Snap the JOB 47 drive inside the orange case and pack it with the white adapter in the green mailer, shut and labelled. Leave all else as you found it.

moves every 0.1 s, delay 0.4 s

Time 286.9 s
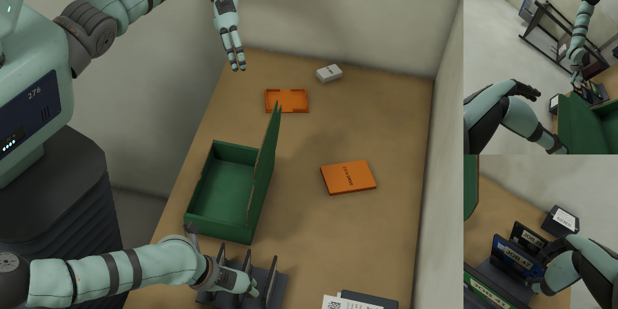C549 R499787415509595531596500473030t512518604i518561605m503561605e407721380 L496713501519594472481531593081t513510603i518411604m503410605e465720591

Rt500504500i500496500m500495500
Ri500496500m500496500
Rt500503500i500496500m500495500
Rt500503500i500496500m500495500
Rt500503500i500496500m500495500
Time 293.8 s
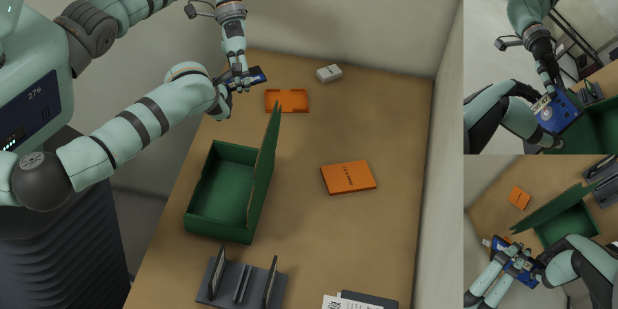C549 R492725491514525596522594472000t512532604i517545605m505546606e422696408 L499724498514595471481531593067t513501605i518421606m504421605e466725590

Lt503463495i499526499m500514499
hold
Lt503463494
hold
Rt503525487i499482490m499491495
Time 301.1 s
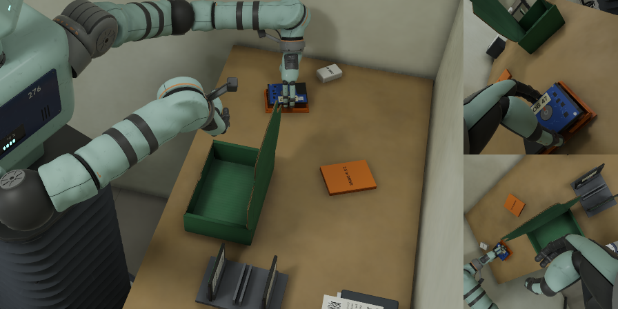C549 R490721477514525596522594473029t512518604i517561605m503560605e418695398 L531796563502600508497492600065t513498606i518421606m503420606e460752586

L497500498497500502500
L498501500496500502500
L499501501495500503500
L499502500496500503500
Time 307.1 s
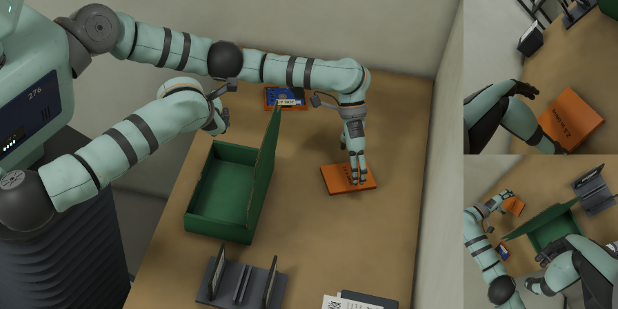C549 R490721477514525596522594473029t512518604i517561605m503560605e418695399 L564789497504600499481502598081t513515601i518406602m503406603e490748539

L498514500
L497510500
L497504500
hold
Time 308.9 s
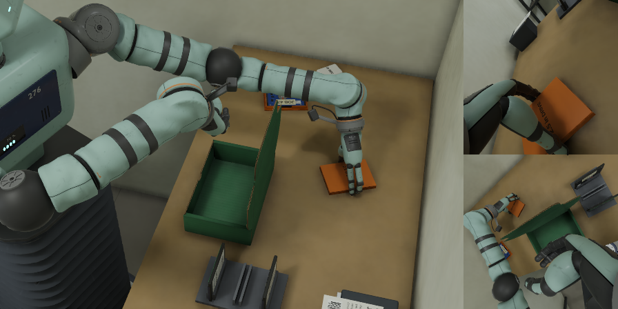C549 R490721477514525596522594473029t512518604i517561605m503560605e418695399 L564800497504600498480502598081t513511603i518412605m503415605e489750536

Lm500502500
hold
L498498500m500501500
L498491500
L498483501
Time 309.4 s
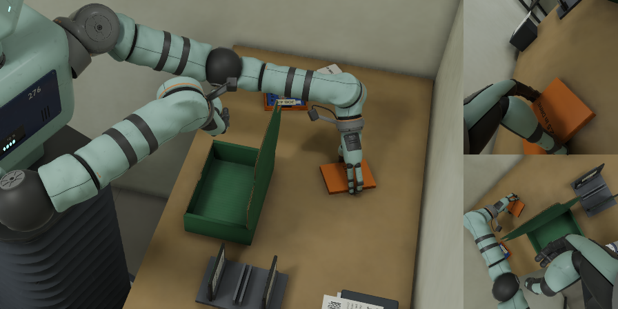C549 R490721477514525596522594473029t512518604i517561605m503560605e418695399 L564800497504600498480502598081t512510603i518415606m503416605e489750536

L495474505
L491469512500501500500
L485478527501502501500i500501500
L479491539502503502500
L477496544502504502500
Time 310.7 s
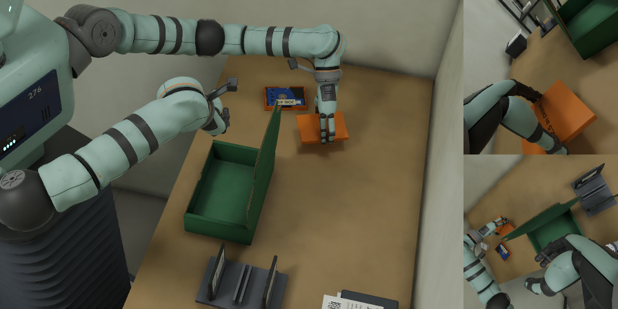C549 R490721477514525596522594473029t512518604i517561605m503560605e418695398 L548788531500600503489497599081t512511603i518416606m503416605e476751570

L480498538502503502500
L485498528502502502500
L490498518
L494498508
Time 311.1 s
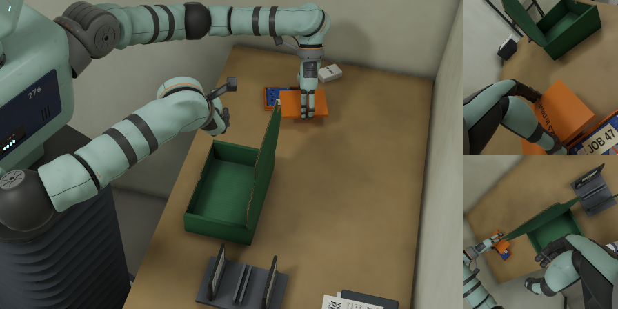C549 R490721477514525596522594473029t512518604i517561605m503560605e418695398 L538787550497600506495494600081t512511603i518416606m503416605e468748581

hold
hold
L499498500t501493502i499500500
hold
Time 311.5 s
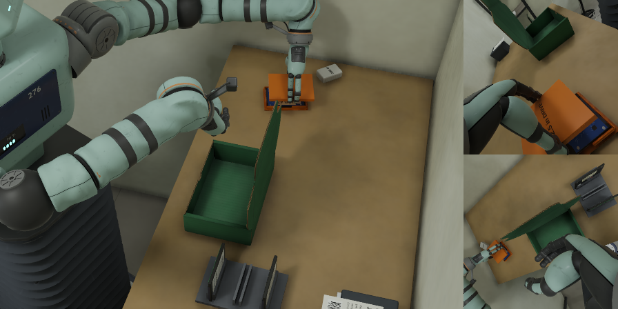C549 R490721477514525596522594473029t512518604i517561605m503560605e418695398 L533787561496600507498492600081t512511603i518416606m503416605e465746585

L497499500500500499500
L492503502499500496500
L487507504498499492500
L489511504498498494500e482519503
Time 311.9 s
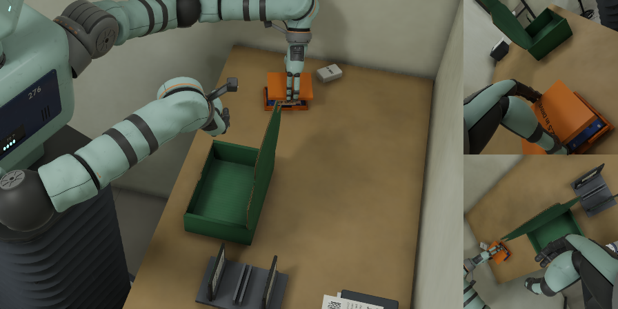C549 R490721477514525596522594473029t512518604i517561605m503560605e418695398 L533787561496600508498492600081t512510603i518416606m503416605e465746586

L494514502499499497500
L498512500
L499508499
L499504500
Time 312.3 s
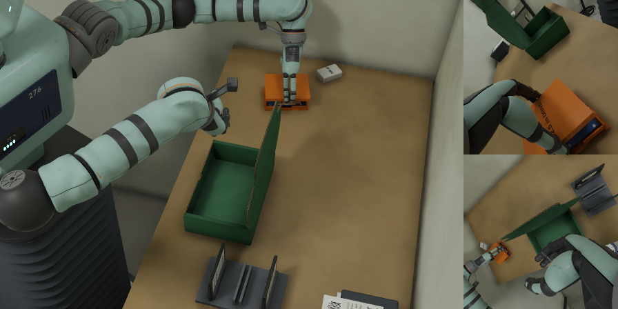C549 R490721477514525596522594473029t512518604i517561605m503560605e418695398 L530790563503600506496494600081t513510604i517415606m503416605e458751588

L500500502
R497498500 L501499503
L501498503
L501499503498500501500
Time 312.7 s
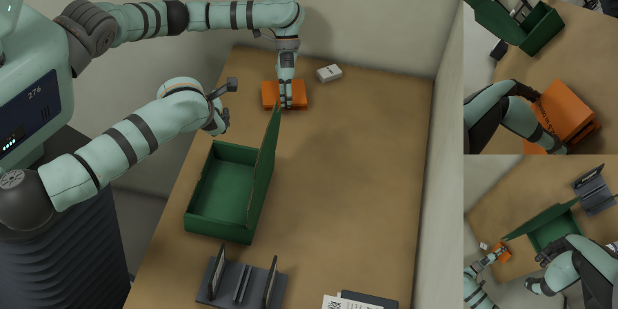C549 R490721477514525596522594473029t512518604i517561605m503560605e418695398 L529796563504600505495495600081t513510604i517415606m503416605e457754587

L501500502496500502500t499494501i501502500
L501501501495500503500
L500502501495500504500
L499503501496500503500
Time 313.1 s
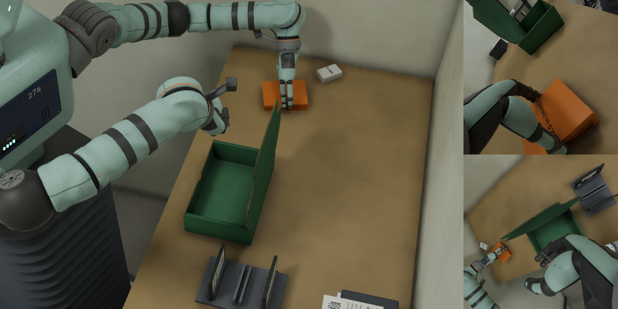C549 R490721477514525596522594473029t512518604i517561605m503560605e418695398 L530796564504600505496495600081t513510604i517415606m503416605e458754587

L499503501497500503500
hold
hold
hold
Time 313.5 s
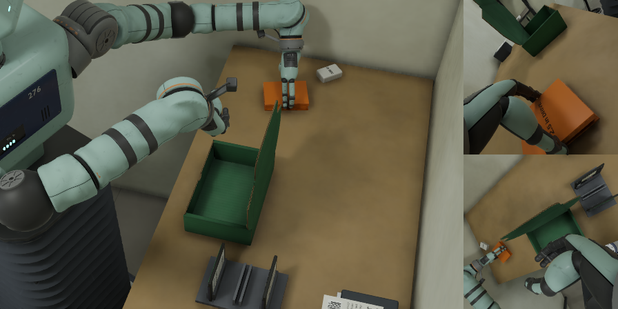C549 R490721477514525596522594473029t512518604i517561605m503560605e418695398 L531797565499600498496502600081t512509603i518415606m503415605e461753585

L498498500t501484503i500507501m500505500
L498499500t501469503i499516502m500510500
Lt502455500i499526501m500515500
L499500500
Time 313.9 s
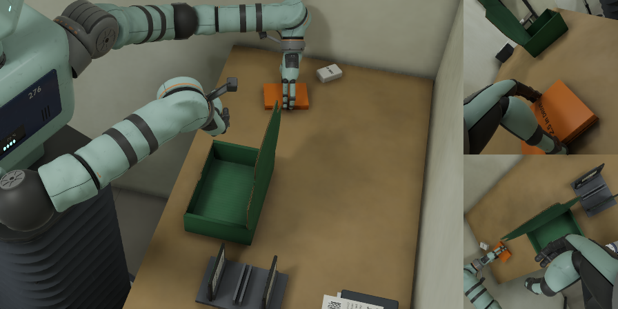C549 R490721477514525596522594473029t512518604i517561605m503560605e418695398 L531798565497600495496505600081t512509603i518416606m503415605e462753583

L499503500t502454499i499527499m500516499
L499505499t502455499i499528500
L498508499i499528500
L498510500
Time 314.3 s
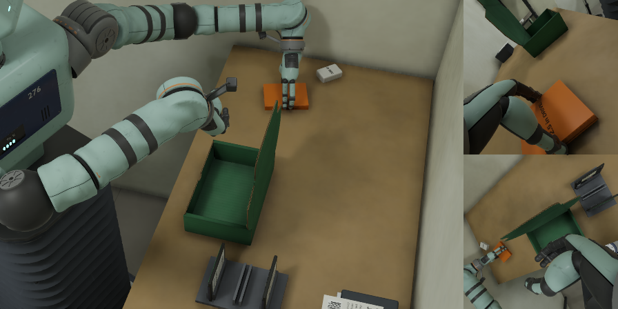C549 R490721477514525596522594473029t512518604i517561605m503560605e418695398 L531798565497600495496505600078t512507604i518417606m503416605e462753583

L499512500t502455500i499529500
L499513500
L499513501
L499512501
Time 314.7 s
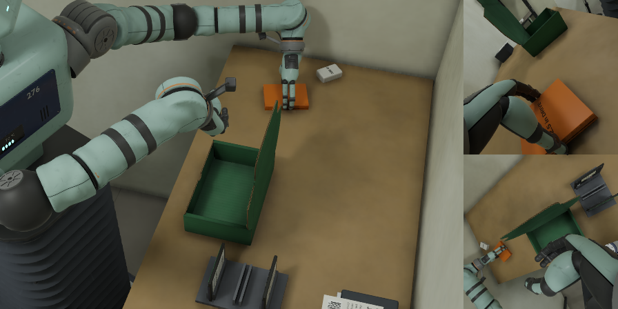C549 R489721477514525596522594473029t512518604i517561605m503560605e418695399 L531799565497600495496505600078t512508604i518418606m503417605e463754583

hold
hold
L498509501t502462502i499523501m501512501
L498506501t501470503i500517501m501509501
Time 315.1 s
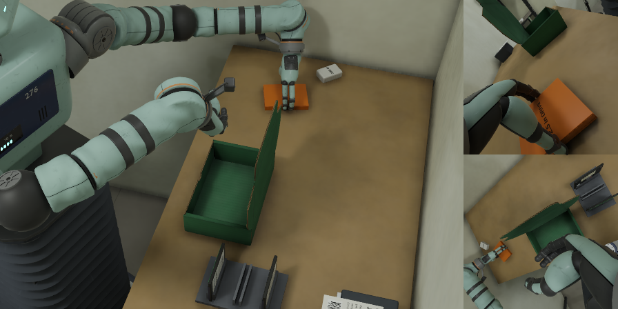C549 R489721477514525596522594473029t512518604i517561605m503560605e418695399 L531800565498600495496504600079t512509604i518418606m503417604e463754582

L499503501t501477503i500513501m501507501
L499501501t501486503i500508501m500504501
L498501500t500489503i499506501
Lt500490502
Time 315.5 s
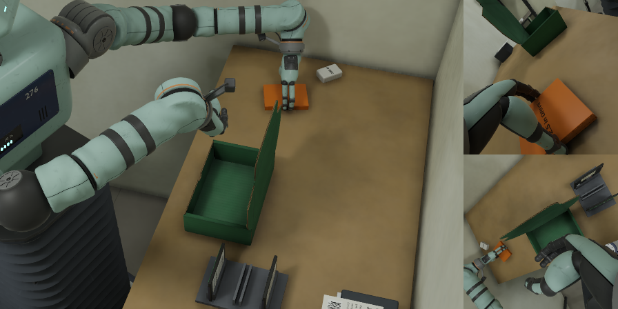C549 R489721477514525596522594473029t512518604i517561605m503560605e418695399 L531800565498600495496504600079t512509604i517418606m503417605e463754582

L498498500
L498494500
L498491500
L498490500499500500500
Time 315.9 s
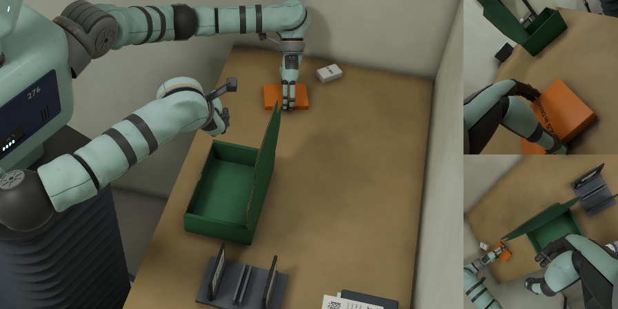C549 R490721477514525596522594473029t512518604i517561605m503560605e418695399 L531799565497600495496504600081t513509604i518417605m503416605e463754583

L498492499
hold
hold
L499498500t499489502i500508501
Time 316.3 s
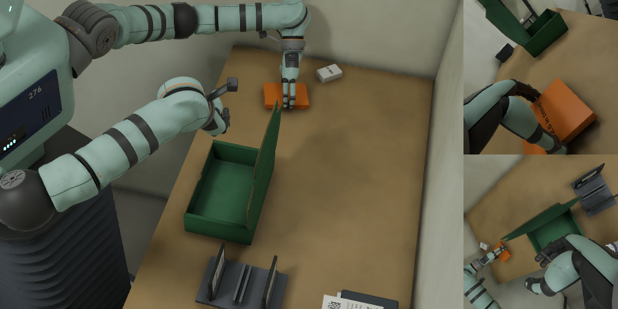C549 R490721477514525596522594472029t512518604i517561605m503560605e418695398 L531798565497600495496505600080t513509604i518417605m503416605e462753584

hold
hold
hold
L498489500
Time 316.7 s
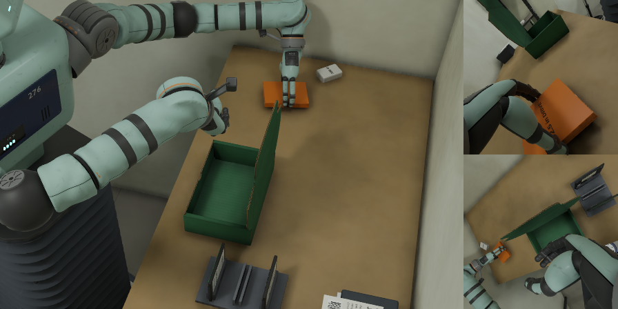C549 R490721477514525596522594473029t512518604i517561605m503560605e418695398 L531797565496600495496505600080t513509604i518417605m503416605e462753584

L497480498
L493471490500501500500
L488466480501502501500
L482468470502504501500
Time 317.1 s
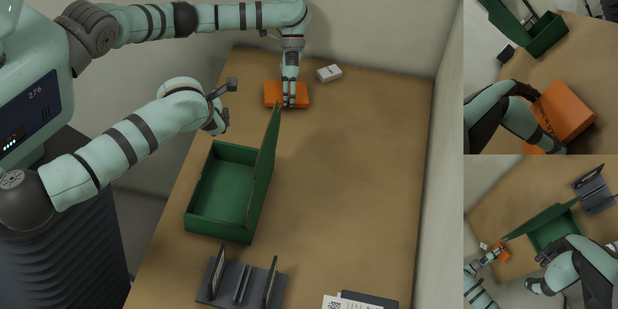C549 R490721477514525596522594473029t512518604i517561605m503560605e418695398 L531795565497600495496505600080t512509603i518417605m503416605e462752584

L477473464501505501500
L474476461501505502500
L472477461501505502500e498495504
L470480461501506502500
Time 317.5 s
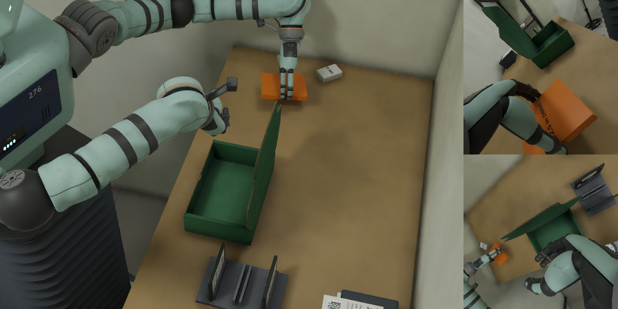C549 R490721477514525596522594473029t512518604i517561605m503560605e418695398 L527783557496600497499503600080t512509603i518417605m503416605e459747589

L468483462500506502500
L467487461499507502500
L467492460499507501500
L471499457499506500500e508508491
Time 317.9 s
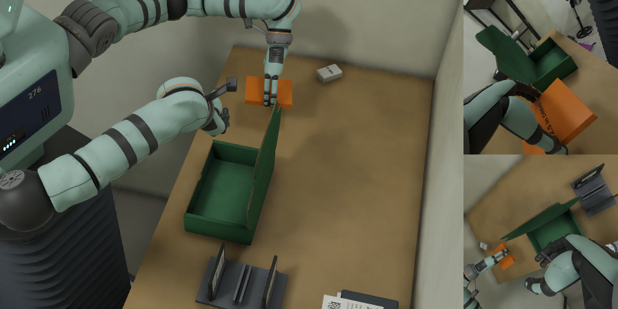C549 R490721477514525596522594473029t512518604i517561605m503560605e418695398 L515774540494600500507500600080t512509603i518417605m503416605e457744592

L477503455498506500500e512515485
L484506452497505499500
L490508451497504499500
L495507453497503498500
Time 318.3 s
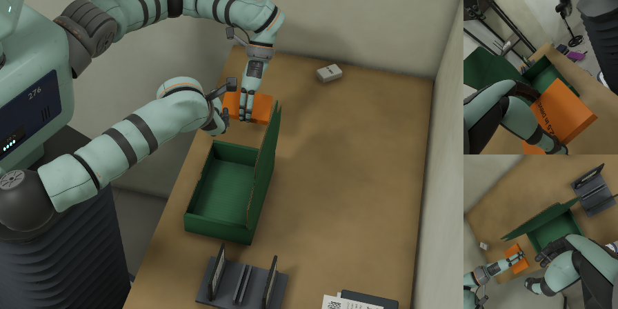C549 R490721477514525596522594472029t512518604i517561605m503560605e418695398 L501771522493600501516500599080t512509603i518417605m503416605e459744591

L498505456497502498500
L499503467497501499500
L499501479
L499500489499500499500
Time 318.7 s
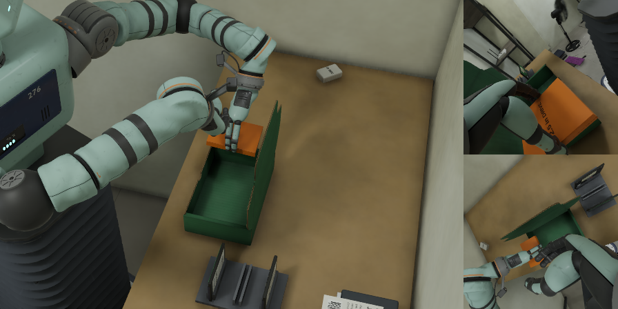C549 R490721477514525596522594472029t512518604i517561605m503560605e418695398 L497775501494600498523503597079t512509603i518417605m503416605e467750581

hold
L499498500499500499500
hold
hold
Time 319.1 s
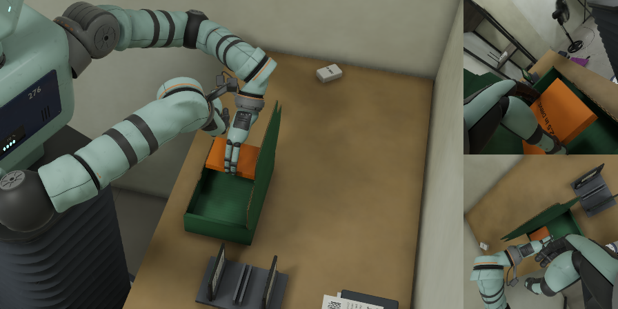C549 R490721477514525596522594473029t512518604i517561605m503560605e418695398 L497777491495600496524505597079t512509603i518417605m503416605e471753574

Lt500488503m501504500
hold
hold
L499498500
hold
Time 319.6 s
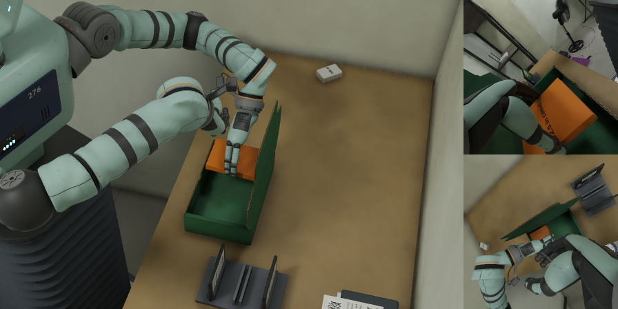C549 R490721477514525596522594473029t512518604i517561605m503560605e418695398 L497777491496600495524506597080t512509603i518417605m503416605e471754574

hold
L500504499501500497500e499507496
L501513499502500494500
L500522500501499495500
L499529500501499497500
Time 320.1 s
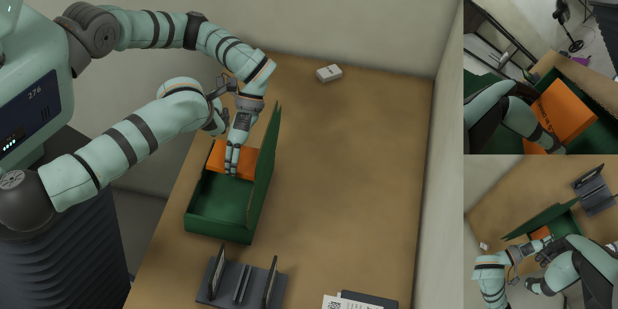C549 R490721477514525596522594473029t512518604i517561605m503560605e418695398 L497777491496600495524506597080t512509604i518417605m504416605e471754574

L498529500
L498524500
L498516500e492513494
L499511500
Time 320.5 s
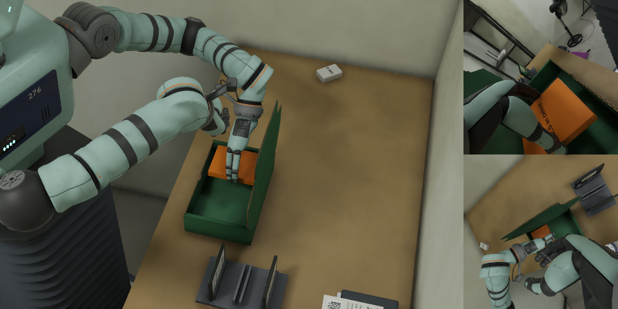C549 R490721477514525596522594473029t512518604i517561605m503560605e418695398 L498783491501600497524503597080t512509604i518417605m504416605e468758573

L499508500t501488503m500504500
L498506499t501491502i499506501m500503500
L498502500t500497501i500502501m500501500
L499499500t500501500i500499500m500499500
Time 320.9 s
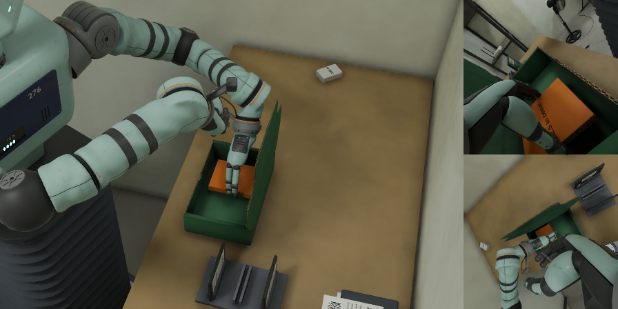C549 R490721477514525596522594473029t512518604i517561605m503560605e418695398 L498795491502600498523502597080t512509604i518417605m504416605e463766571

Li500499500m500499500
Lt500502499i500498500m500498500
Lt500502499i500498500m500497500
Lt500507497i500494499m500493499
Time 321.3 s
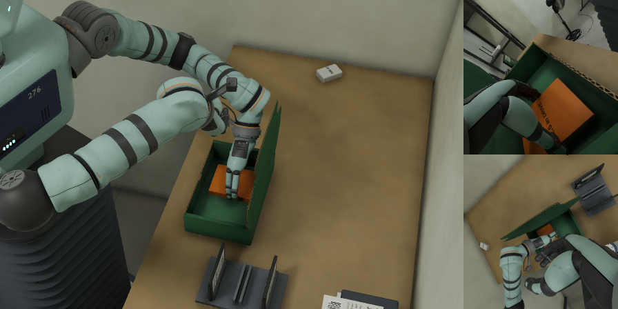C549 R490721477514525596522594473029t512518604i517561605m503560605e418695399 L498798491502600498523502597081t512511603i518416605m504415605e462767571

Lt500505497i500492497m500492498
Lt500502498i500494497m500494498
Lt501499500
hold
Lt499499501
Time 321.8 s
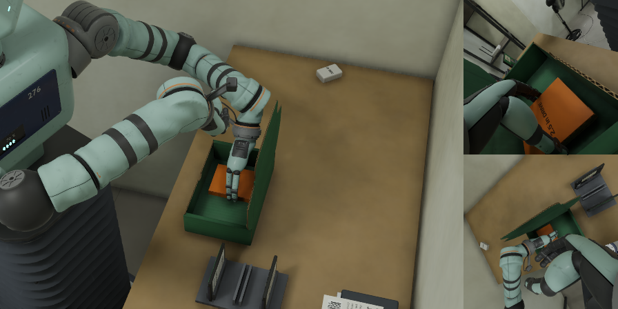C549 R490721477514525596522594473029t512518604i517561605m503560605e418695399 L498798491502600498523502597081t512513602i518413605m504412605e463767571

Lt500499500
hold
Lt501500500
L499497500
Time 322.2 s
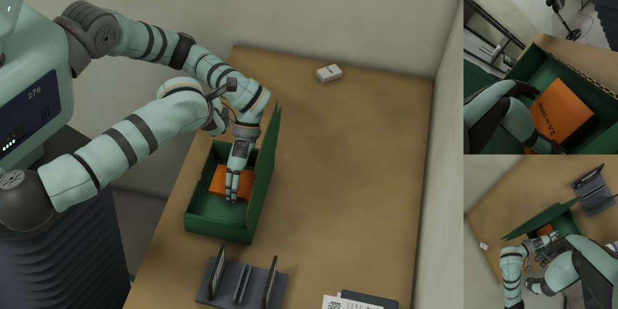C549 R490721477514525596522594473029t512518604i517561605m503560605e418695399 L498798491502600498523502597081t513515601i518407602m504406603e463767571

L499491500
L498482500
L498473500
L499466500
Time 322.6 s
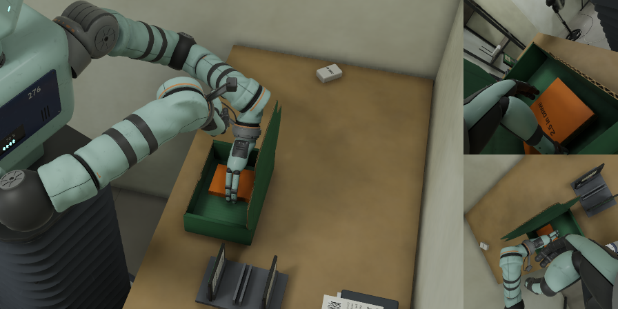C549 R490721477514525596522594473029t512518604i517561605m503560605e418695399 L498798491502600498523502597081t513514601i518407602m504406603e463767571

L499458500e516478503
L499452500e518474502
L499450500e518470502
L499450500e517468502
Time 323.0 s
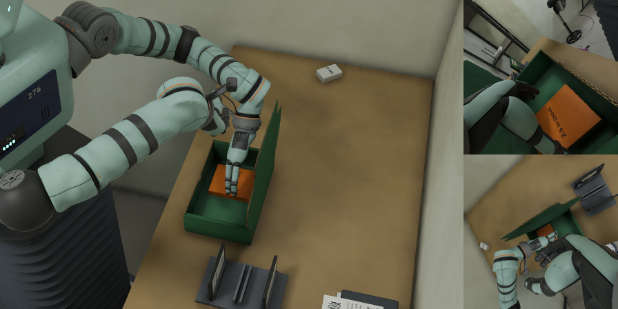C549 R490721477514525596522594473029t512518604i517561605m503560605e418695399 L498789491503600498523501597081t513514601i518407602m504406603e465763572

L498453500e515469501
L498458500e513472499
L499468500
L499479500
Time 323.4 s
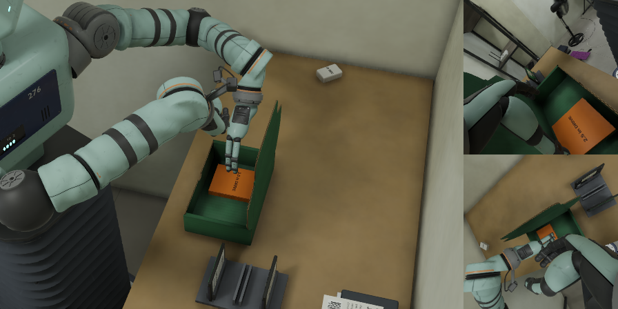C549 R490721477514525596522594473029t512518604i517561605m503560605e418695398 L499766491503600498523501597081t513514601i518407602m504406603e474747575

L499489500
hold
hold
R498498500 L499498499
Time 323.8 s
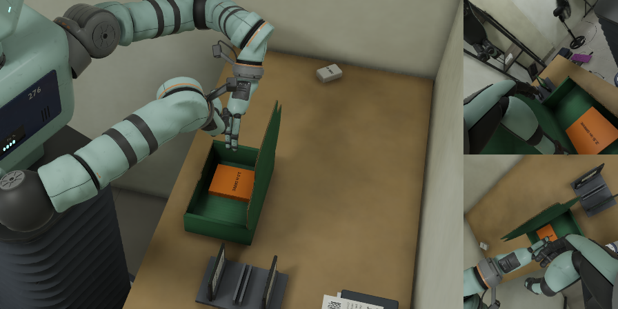C549 R490721477514525596522594473029t512518604i517561605m503560605e418695398 L498752491503600498523501597081t513514601i518407602m504406603e478737575

R498493500e500496503 L498493500e499485504
R497484500e498489505 L497485500e497466508
R496477501500500499500e497482506 L497477501e496458508
R496473501e497479508 L497473501499500499500e497458505
R497474500e498481508 L498474500e498464502
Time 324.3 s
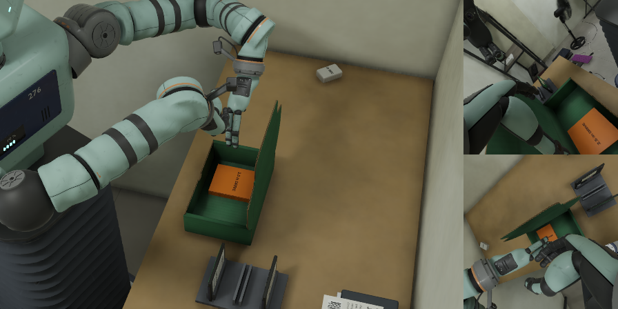C549 R490720477514525596522594473029t512518604i517561605m503560605e417694399 L499751491502600498523502597081t513514601i518407602m504406603e479734576

R499478499e498482507 L500477499e499470500
R500482499e498484507 L500481499e499477499
R500481499e499484507 L499481499e499477499
R499481499e498483506 L499481500500500500500e499476499
